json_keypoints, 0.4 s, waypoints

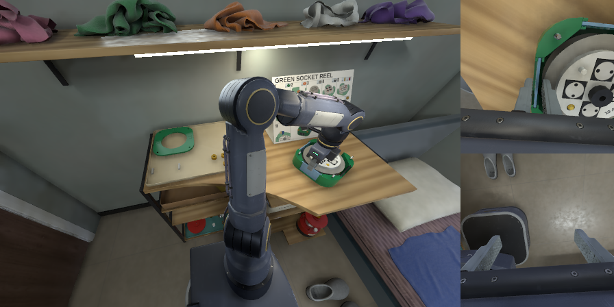R 329 -348 842, 0 0 -100, 0 -100 0, 110. L 371 376 843, 0 0 -100, 89 45 0, 14. Base. Head 78 47. Camera -13 78 1308, 14 67 -73, 98 -20 0
{"right": {"points": [328.8, -348.4, 961.6, 328.6, -283.3, 841.7, 328.6, -413.3, 841.6]}, "left": {"points": [370.7, 375.5, 963.4, 386.1, 383.1, 843.5, 355.9, 368.0, 843.4]}, "base": [0.0, 0.0, 0.000], "head": [1.370, 0.821]}

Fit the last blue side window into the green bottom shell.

{"right": {"points": [328.6, -348.5, 961.7, 328.4, -283.3, 841.8, 328.4, -413.3, 841.7]}, "left": {"points": [335.2, 404.0, 993.4, 352.7, 411.6, 873.4, 318.9, 394.7, 873.4]}, "base": [0.1, 0.0, 0.000], "head": [1.369, 0.821]}
